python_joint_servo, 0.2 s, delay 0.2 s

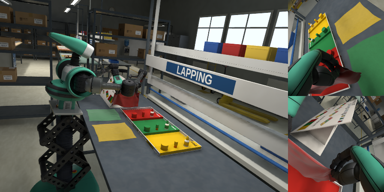R joints 92 25 -75 75 101 -67 -38, 571 10 1035, 10 0 -99, 12 99 2, 0, tips 15 41 123, 24 53 125, 6 52 124, -10 43 56, -22 42 51. L joints 70 37 -52 119 84 -87 -16, 391 25 1036, 9 11 -99, -4 99 11, 0, tips 18 -53 119, 24 -65 125, 5 -59 123, -10 -43 56, -22 -41 51. Torso joints 263. Base. Camera -282 -1457 1491, 52 81 -27, 85 -51 11
right.servo_j([1.599, 0.436, -1.314, 1.302, 1.755, -1.172, -0.670])
right.gripper.move(0.000)
right.move_thumb(0.015, 0.041, 0.123)
right.move_index(0.024, 0.053, 0.125)
right.move_middle(0.006, 0.052, 0.124)
right.move_ring(-0.010, 0.043, 0.056)
right.move_little(-0.022, 0.042, 0.051)
left.servo_j([1.228, 0.641, -0.912, 2.074, 1.474, -1.522, -0.283])
left.gripper.move(0.000)
left.move_thumb(0.018, -0.053, 0.119)
left.move_index(0.024, -0.065, 0.125)
left.move_middle(0.005, -0.059, 0.123)
left.move_ring(-0.010, -0.043, 0.056)
left.move_little(-0.022, -0.041, 0.051)
torso.move(0.263)
base.move(0.000, 0.000, 0.000)

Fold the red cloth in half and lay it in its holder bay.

right.servo_j([1.618, 0.336, -1.323, 1.099, 1.715, -1.126, -0.734])
right.move_thumb(0.017, 0.053, 0.118)
right.move_index(0.022, 0.046, 0.122)
right.move_middle(0.005, 0.046, 0.121)
right.move_ring(-0.010, 0.042, 0.057)
right.move_little(-0.021, 0.042, 0.051)
left.servo_j([1.290, 0.582, -0.953, 1.916, 1.406, -1.548, -0.372])
left.move_thumb(0.019, -0.068, 0.111)
left.move_index(0.021, -0.048, 0.119)
left.move_middle(0.006, -0.051, 0.119)
left.move_ring(-0.011, -0.043, 0.056)
left.move_little(-0.021, -0.041, 0.051)
